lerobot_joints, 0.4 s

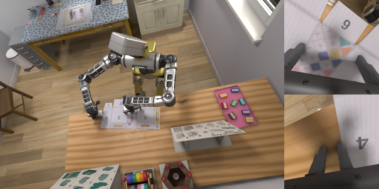R joints 74 52 -72 91 -105 98 26, 488 -309 14, 2 -10 -99, -17 98 -11, 24. L joints 92 9 -97 95 -89 83 -65, 391 -31 13, 0 0 -100, -50 87 0, 110. Torso joints 336. Base. Camera 747 311 1178, -40 -23 -89, -21 96 -16
{"right_j1.pos": 73.7, "right_j2.pos": 51.8, "right_j3.pos": -72.1, "right_j4.pos": 90.7, "right_j5.pos": -105.4, "right_j6.pos": 97.5, "right_j7.pos": 26.2, "right_grip.pos": 22, "left_j1.pos": 92.0, "left_j2.pos": 9.5, "left_j3.pos": -97.4, "left_j4.pos": 94.8, "left_j5.pos": -88.7, "left_j6.pos": 82.9, "left_j7.pos": -65.1, "left_grip.pos": 100, "t1.pos": 335.9, "forward.pos": 0.0, "left.pos": 0.0, "turn_left.pos": 0.0}

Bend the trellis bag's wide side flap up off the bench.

{"right_j1.pos": 74.8, "right_j2.pos": 51.3, "right_j3.pos": -71.5, "right_j4.pos": 90.6, "right_j5.pos": -104.2, "right_j6.pos": 99.1, "right_j7.pos": 26.8, "right_grip.pos": 22, "left_j1.pos": 91.6, "left_j2.pos": 9.5, "left_j3.pos": -97.7, "left_j4.pos": 94.9, "left_j5.pos": -89.1, "left_j6.pos": 82.5, "left_j7.pos": -64.9, "left_grip.pos": 100, "t1.pos": 335.4, "forward.pos": 0.0, "left.pos": 0.0, "turn_left.pos": 0.0}
